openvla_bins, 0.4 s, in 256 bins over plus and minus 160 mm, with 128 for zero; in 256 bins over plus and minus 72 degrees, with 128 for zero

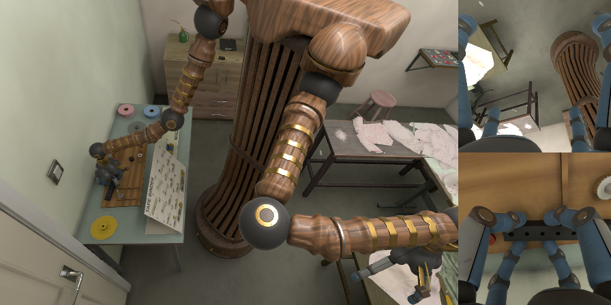R -671 161 1447, -10 60 79, -75 48 -46, 43, tips 0 -30 179, 32 0 179, 0 32 180, -33 0 179. L 462 323 742, -10 60 79, -90 28 -32, 195, tips 0 110 179, 110 0 179, 0 -110 179, -110 0 179. Base. Camera 1339, 10 -60 -79

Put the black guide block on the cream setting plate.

128 128 128 128 128 128 0 128 141 120 107 128 116 128 106 115 148 127 116 128 128 128 128 128 128 255 128 128 128 128 128 128 128 128 128 128 128 128 128 128 128
